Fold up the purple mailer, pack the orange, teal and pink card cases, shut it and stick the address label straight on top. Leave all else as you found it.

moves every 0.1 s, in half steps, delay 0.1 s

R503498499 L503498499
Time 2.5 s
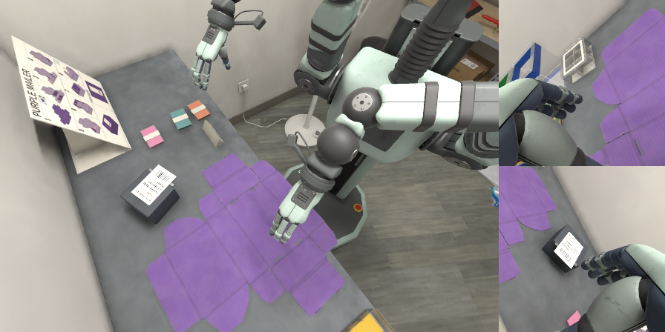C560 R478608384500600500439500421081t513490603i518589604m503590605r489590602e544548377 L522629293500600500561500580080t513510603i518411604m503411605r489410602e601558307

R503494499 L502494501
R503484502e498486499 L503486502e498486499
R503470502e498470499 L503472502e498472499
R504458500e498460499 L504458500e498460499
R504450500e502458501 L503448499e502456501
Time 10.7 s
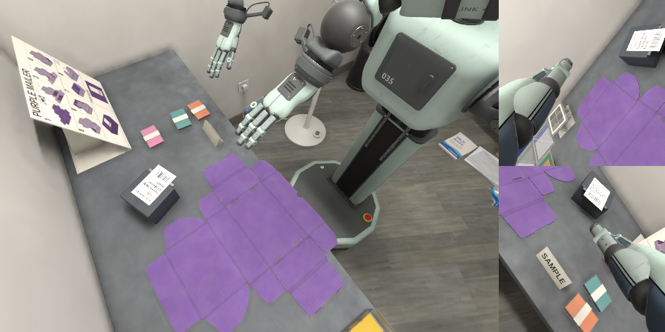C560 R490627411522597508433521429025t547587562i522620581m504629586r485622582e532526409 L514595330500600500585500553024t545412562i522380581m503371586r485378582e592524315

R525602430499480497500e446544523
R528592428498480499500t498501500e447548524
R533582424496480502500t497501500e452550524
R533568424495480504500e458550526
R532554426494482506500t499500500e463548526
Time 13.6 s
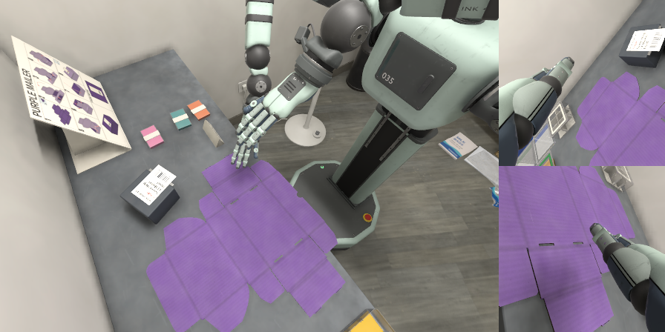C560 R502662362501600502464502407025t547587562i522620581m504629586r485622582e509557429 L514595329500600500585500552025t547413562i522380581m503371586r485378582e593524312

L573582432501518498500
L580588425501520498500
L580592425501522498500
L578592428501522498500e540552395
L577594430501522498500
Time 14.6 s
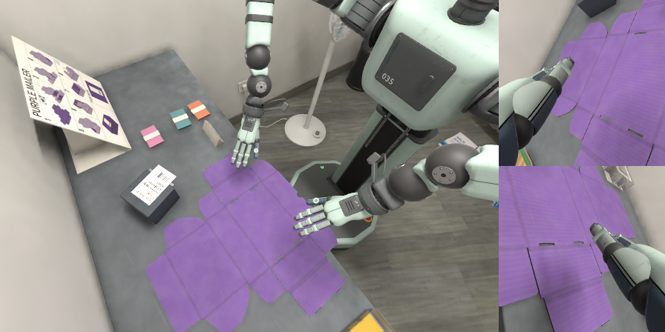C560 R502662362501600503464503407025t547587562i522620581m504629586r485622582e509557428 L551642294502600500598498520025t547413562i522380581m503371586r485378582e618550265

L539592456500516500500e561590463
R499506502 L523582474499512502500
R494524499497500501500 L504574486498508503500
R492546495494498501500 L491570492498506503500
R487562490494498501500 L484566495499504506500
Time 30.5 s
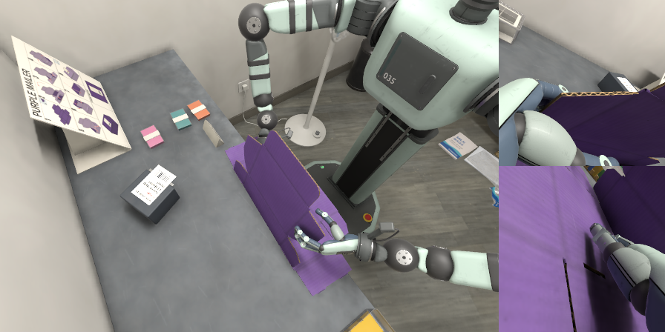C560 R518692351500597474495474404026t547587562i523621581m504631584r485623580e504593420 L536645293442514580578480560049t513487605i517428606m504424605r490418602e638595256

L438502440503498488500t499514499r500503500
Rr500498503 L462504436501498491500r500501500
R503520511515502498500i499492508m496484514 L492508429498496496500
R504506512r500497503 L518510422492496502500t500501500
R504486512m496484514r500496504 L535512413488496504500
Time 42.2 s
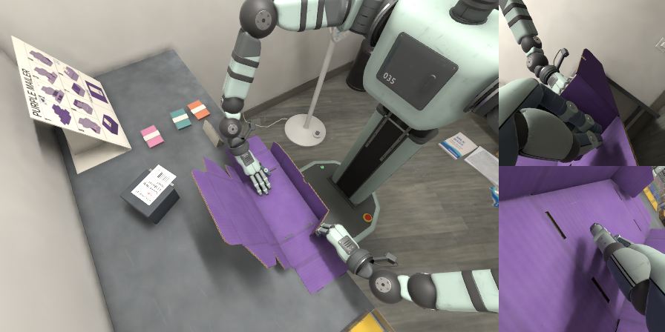C560 R503686350500600501560501420026t546587562i523621581m504630584r485622581e506580401 L555675296473588540545548424000t512466605i518459605m504459605r490459602e623591256

L457494527497502493500
L464494534494500494500t501496499
Rm499469522 L472498541493500496500e471496508
L478502543489500495500t501496499e474492507
L487504544488500493500m500499500e470490510
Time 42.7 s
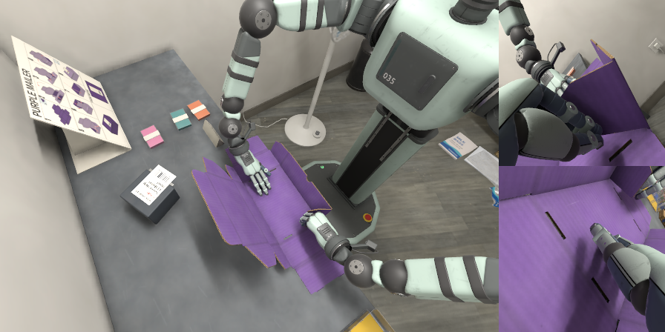C560 R503686350500600501560500420025t546587562i523621581m504630584r485622581e506579401 L545674305479591537546542422000t512467605i518460605m504459605r490458602e612590258

Rm499470522 L496506545488500493500t500497498i500499500e473488509
L505510541486500492500i500498500e479490508
L509510531488500493500t501496498i500499500m500501500
L508508521493500496500t501494498
L505506510497500498500
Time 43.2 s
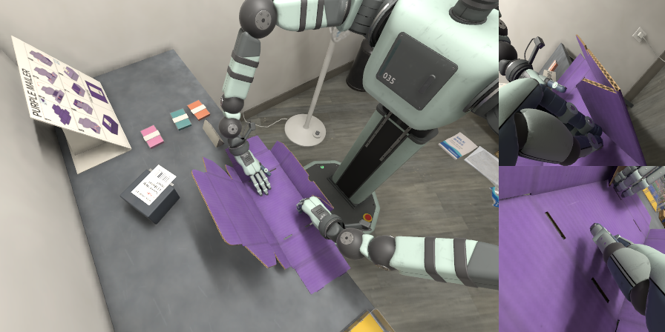C560 R503686350500600501560500420025t546587562i523621581m504630584r485622581e506579401 L545676314486595526548530418000t512468604i518461604m504459605r490458602e606587260

L503502502
Rm499471522 L499498490503500502500
L497494475507500504500t501495499
L498488454512500507500
L503486438517500511500
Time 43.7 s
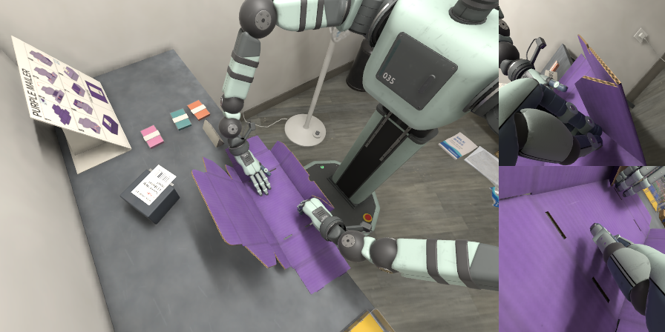C560 R503686350500600501560501420026t546587562i523621581m504630584r485622581e506579401 L545675312484594529548533419000t511467604i518460605m504459605r490458602e607587260

L521496440518500509500
L535504451515500507500
L539506453510498506500
L527502446509496508500
Rm499470522r500499501 L502496428512492507500t501496498
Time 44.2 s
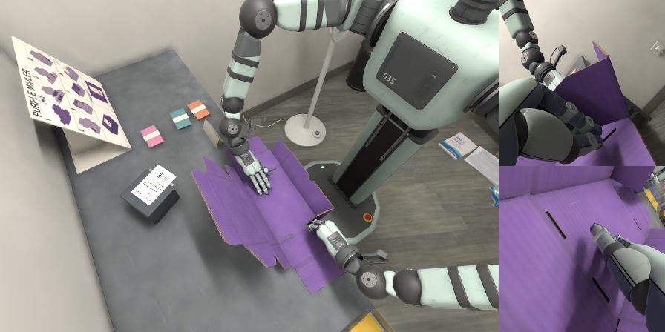C560 R503686350500600501560501420026t546587562i523621581m504630584r485622581e506579401 L553674296475588541545548425000t511467605i518460605m504459605r490458602e619592257

L474490413512488507500
L452494414510484506500
R500526512r500499501 L435498422510478506500
L416500427509470508500i501499500
L404502426508464510500
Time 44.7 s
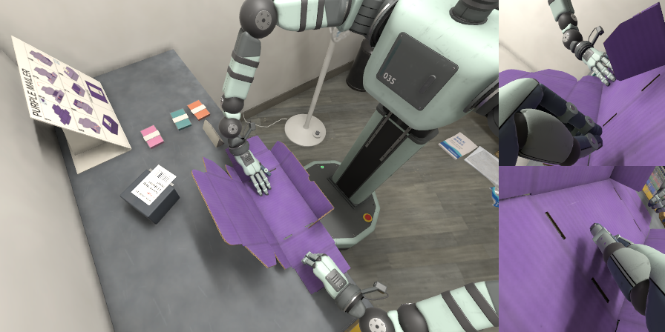C560 R503686350500600501560501420025t546587562i523621581m504630584r485622582e506579401 L541673276464582545552557437000t512467604i518460605m504459605r490458602e619601258

L412504438506466509500
L430506457506474506500
L448508489504484505500
L462510516
L469510530501498503500
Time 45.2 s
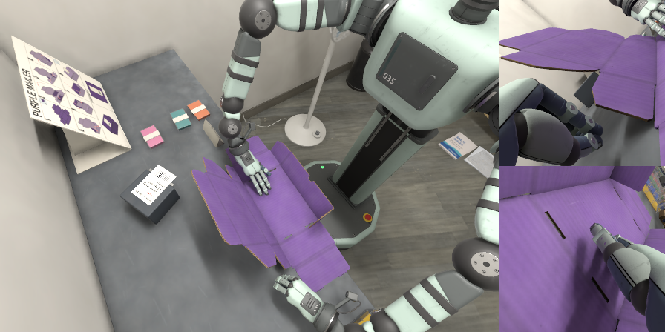C560 R503686350500600501560501420025t546587562i523621581m504630584r485622582e506579401 L522674265450577540561564453000t512467604i518460605m504459605r490458602e609617267

L473508532
Rm499471522 L483506523
hold
hold
Li500499500
L502500501
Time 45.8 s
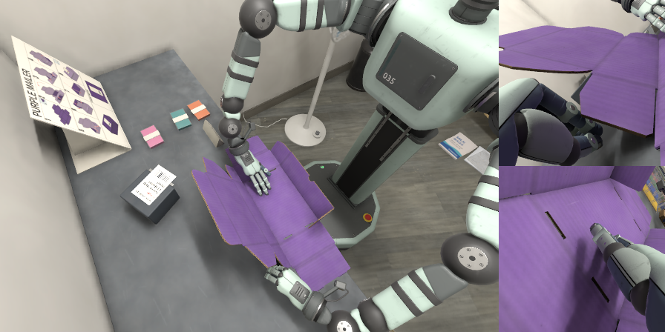C560 R503686350500600501560501420026t546587562i523621581m504630584r485622582e506579400 L518676270449576540561565453000t512467604i518460605m504459605r490458602e605618270

L512500507500502500500
L523500512502504501500
Rr499499501 L530498516502506501500
L532500520500508500500
L533500523498514499500
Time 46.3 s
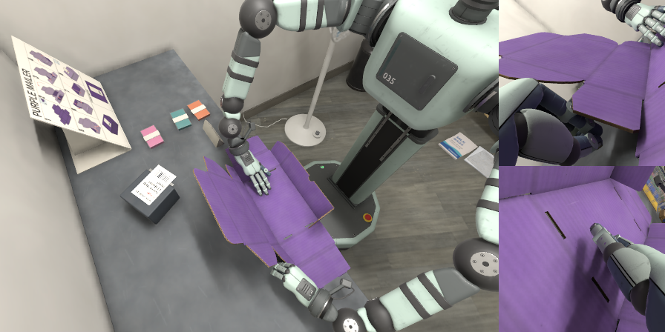C560 R503686350500600501560501420026t546587562i523621581m504630584r485622582e506579401 L524675273450576542558565451000t512467604i518460605m504459605r490458602e610616266

L530498523496520495500
Rr500499501 L528498527493526493500
Rm499470522 L527498533489528491500
L531498545486530489500e492450483
L534496554482530487500
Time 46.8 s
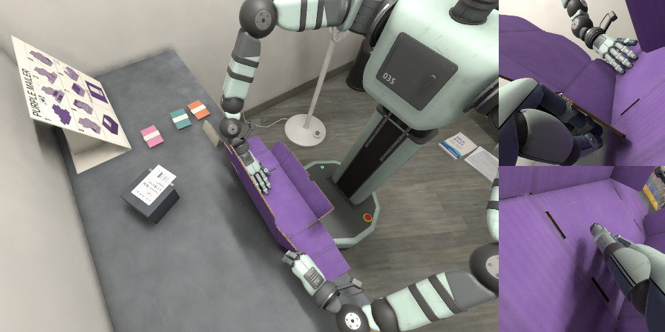C560 R503686350500600501560501420026t546587562i523621581m504630584r485622582e506579401 L531675280464581546551558436000t512467604i518460605m504459605r490458602e610610264

Rm498470522 L525496558482520487500
L509496557484510488500
Rr500499502 L497496557485504490500
L487496555484500492500
Rr500499501 L478500550485500490500
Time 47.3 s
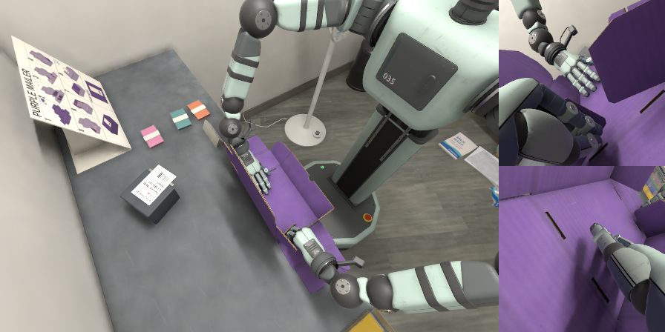C560 R503686350500600501560501420025t546587562i523621581m504630584r485622582e506579401 L535675295478591536547542423000t512467604i518460605m504460605r490458602e606595261

L472502541485500490500
Rr500500499 L464508532483500489500
Rr500499501 L457512523483500489500
L462512516486500492500
Rr501499502 L471510508490500494500
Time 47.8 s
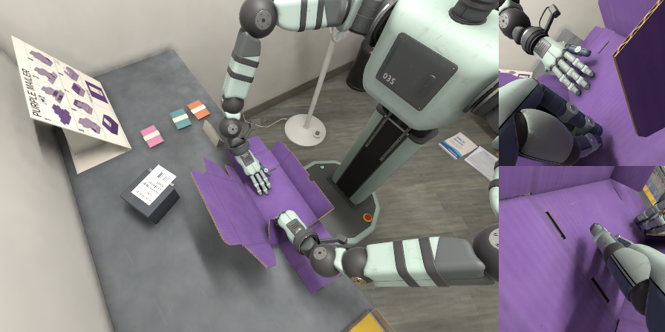C560 R503686350500600501560501420026t546587562i523621581m503630584r485622582e506579401 L527677304487597523550526418000t512467604i518460605m504459605r490459602e595588266

Rr501499501 L485506502
Li500499500
Rr501500500 L510498492505500503500
Rm499471522r500499501 L525494483510500506500
Rr500499501 L542490467517500511500
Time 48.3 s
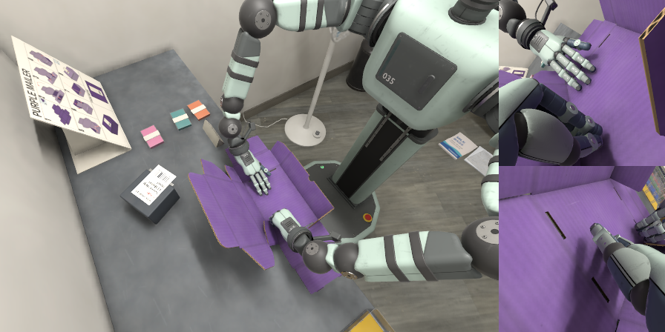C560 R503686350500600501560500420026t546587562i523621581m504630584r485622582e506579400 L526677303487596523550526418000t512467604i518460605m504459605r490459602e594589267

L549490455522500514500
L537496445524500515500
L518502441520500513500
L517498447516498508500
L529488457510496506500
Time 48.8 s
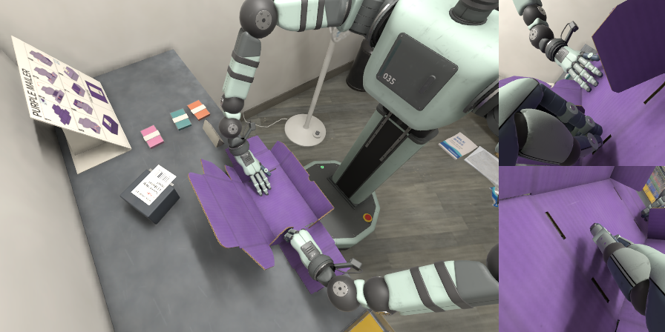C560 R503686350500600501560501420026t546587562i523621581m504630584r485622582e506579401 L534675291476589539546545424000t512467604i518460605m504459605r490458602e604596262

L541472469507494504500
L545464481503492502500e556472478
Rm498470522 L529474492
hold
Rm499470522
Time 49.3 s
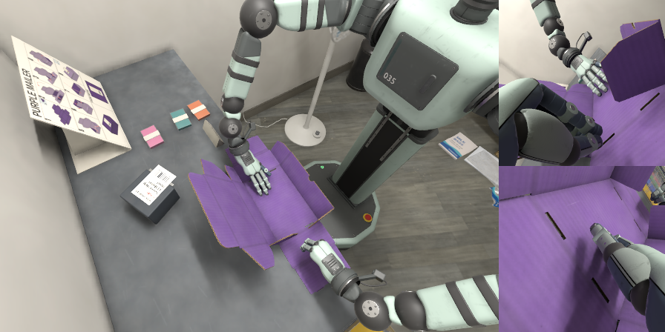C560 R503686350500600501560501420026t546587562i523621581m503630584r485621582e506579400 L543669285472587541549550428000t512467604i518460605m504459605r490458602e616593257

hold
hold
L500500500
L497488501497500501500t500498499i501496501m500498500r500498500
L494466501492502502500t500507501i501486503m500490501r499491501
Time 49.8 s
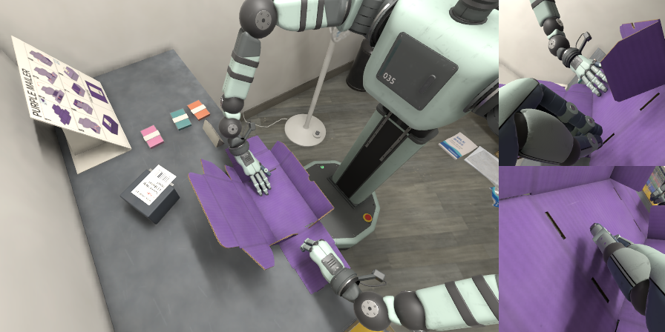C560 R503686350500600501560501420025t546587562i523621581m504630584r485621582e506579401 L543669285472587541549549428000t512467604i518460605m504459605r490458602e616593257

L492446505486506500500t500516501i502479502m500483501r500483501
L490438505483506501500t500518500i501479501m500481500r500480500
L486446508482508498500i499483499m500486500r500486499
L483464508483508494500i499492498r500492499
L474480512485510490500t501502500m500496500
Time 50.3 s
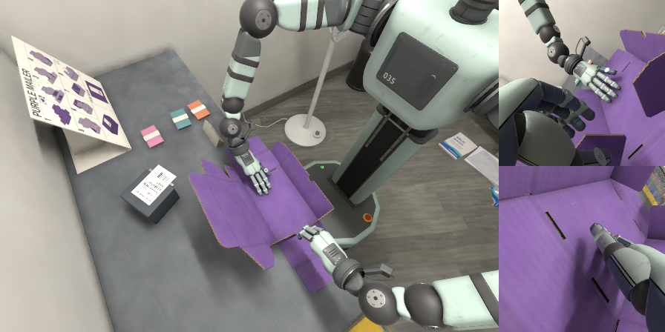C560 R503686350500600501560501420025t546587562i523621581m504630584r485621582e506579400 L540655286475592529544537419035t511485604i519436606m504438606r489437602e615576258

L462490516486512484500i499500499r500499500
L458496518486512482500
L460496520487510483500
Rr500499502 L472504515491508488500
L485514509494504491500
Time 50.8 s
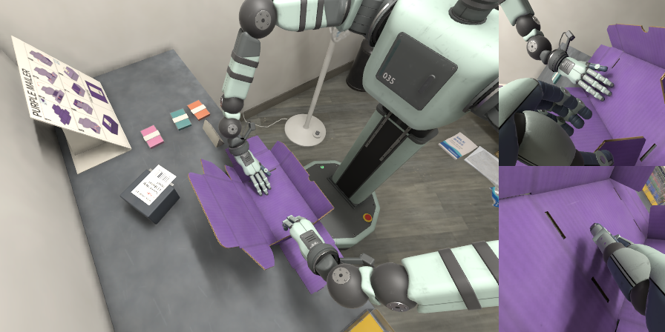C560 R503686350500600501560500420026t546587562i523621581m504630584r485622582e506579400 L531654290490598520540522411036t512485604i518436605m504436605r489436602e600571264

L495532504496502495500
Rr500498502 L498548503497502498500
Rr500497504 L498554503497502501500
Rr500497503 L498548503497502501500
Rr500499501 L499534502
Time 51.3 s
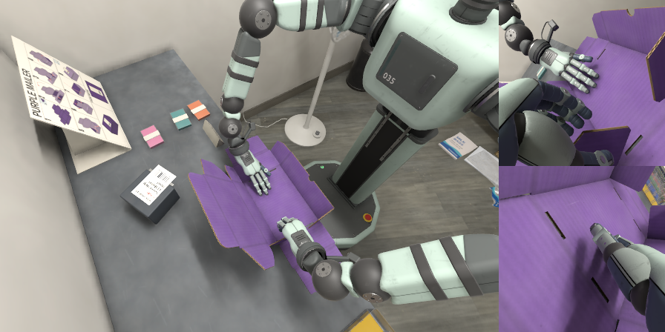C560 R503686350500600501560501420025t546587562i523621581m504630584r485621583e506579401 L530665291493598517539518410036t512485604i518436605m504436605r489436602e594578266

Rr500499502 L500516500
Rr499500501 L500504500
hold
Rr500497503
Rr500498502 Lt500496500i500503500m500504500r500504500
Rr500499500 Lt500495500i500505500m500505500r500505500
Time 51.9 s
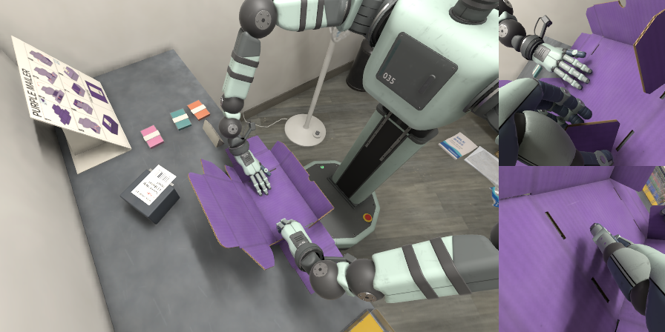C560 R503686350500600501560501420025t546587562i523621581m504630584r485621582e506579401 L530667291493598516539518410036t512485604i518436605m504436605r489436602e594579267

Rr500501499 Lm500505500r500505500
L500500500500498500500t500496500i500505500m500505500r500505500
Lt500496500i500505500m500505500r500505500
Li500505500m500505500r500505500
Lt500496500i500505500m500506500r500505500
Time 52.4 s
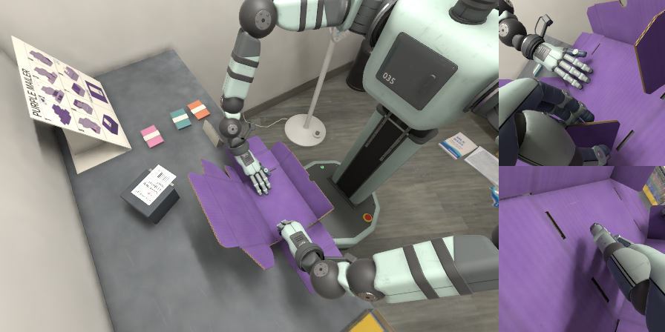C560 R503686350500600501560501420025t546587562i523621581m504630584r485622581e506579400 L530667291493598516540518410023t512479604i518443605m504443606r489443602e594579266

Lt500496500i500505500m500506500r500505500
L498500499500498500500t500496500i500505500m500506500r500505500
Lt500496500i500505500m500506500r500505500
L500500500500498500500t500496500i500505500m500506500r500505500
L501500503500498500500t500496500i500505500m500506500r500505500
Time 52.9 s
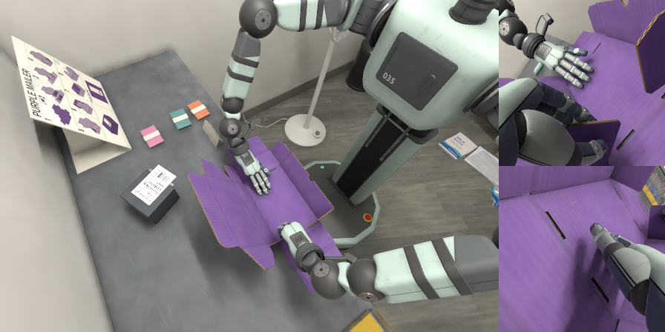C560 R503686350500600501560501420025t546587562i523621581m504630584r485622581e506579400 L530667291493598516540518410010t513474604i518450605m504452606r489451602e594579266

L500502504499496502500t500496500i500506500r500505500
L502502508496494502500t500496500i500505500r500504500e511500493
L504504512493490507500t500498499i500502499m500502499r500505500
Rr500498502 L509508515490488513500t501493498i500503498m500503498r500502499
Rr500499500 L511512516488486511500t501489496i499505497m500504497r501503499
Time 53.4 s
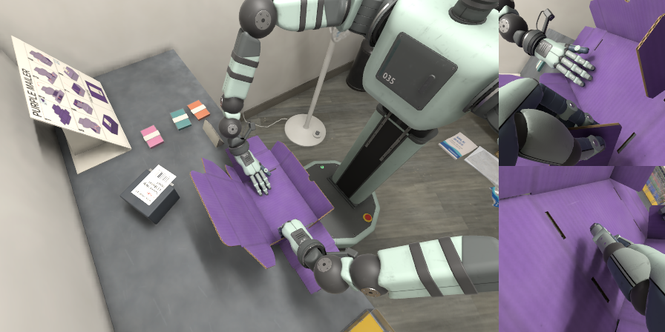C560 R503686350500600501560500420026t546587562i523621581m504630584r485622581e506579401 L530668293489599513544516412001t512470605i518457606m504457606r489456603e597578265

Rr500499501 L510512518489484510500t502487495i500503497r501503499
Rr501500500 L507512519491482506500t502485495i500504498m500505499
L506514518492480502500r500503499
L506514518494476499500i499506498
L504514517493472496500m501506497r501504498
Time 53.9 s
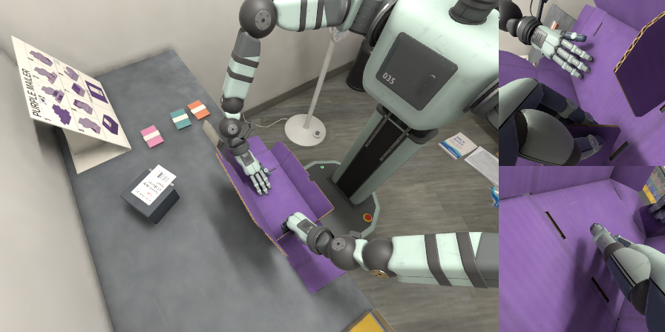C560 R503686350500600501560501420025t546587562i523621581m504630584r485622582e506579401 L532671297481598501556512418000t512469604i518458605m503458606r489457603e601576263

Rr500499500 L499514516494470494500
L492512516497466493500
L489510514500462493500
Rr499500500 L485508512500462493500
Rr500500501 L486510510500468493500
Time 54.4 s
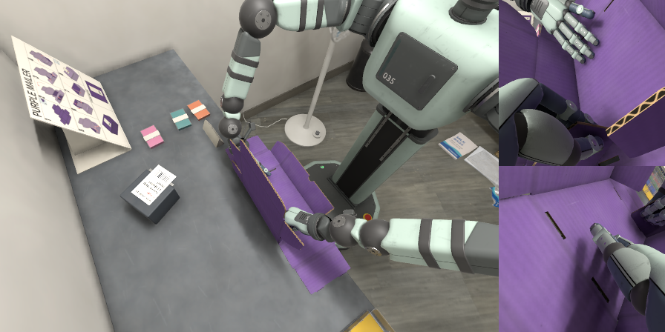C560 R503686350500600501560501420025t546587562i523621581m504630584r486621581e506579400 L530674301487599491580505441000t511469604i517459605m503458606r490458602e597577265

L492512505500480496500
L496516502501490498500t504487496m500504498r500502499
L498522499
L498528499500498500500
L498530499501498498500
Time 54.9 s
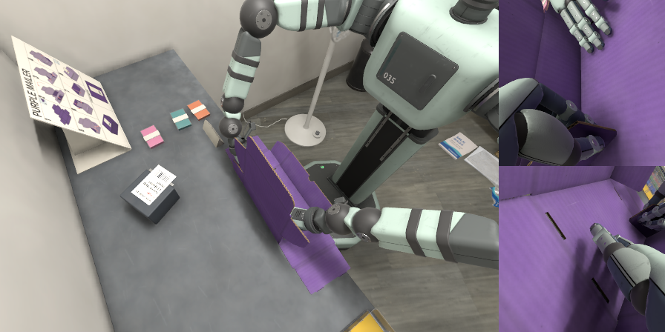C560 R503686350500600501560501420025t546587562i523621581m503630584r485622582e506579400 L529676302490599489587504452000t512470604i517459605m503459605r490458602e595578266

L500528500501498498500
L500524500
L500522500t501486495m501504498
hold
hold
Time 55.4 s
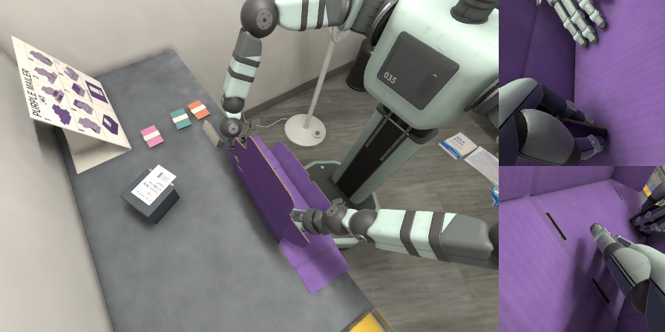C560 R504686350500600501560501420025t546587562i523621581m503630584r485622582e506580400 L529679302490599489588504453000t513470605i517460605m503459605r489458602e594581267

R498522511 L501520498
R498516511m501471522r499500500 L501518498
R499514509 L501516498
R496516510516500505500r500500499 L501514498500498500500
R493518507515498507500 L501514498500496500500
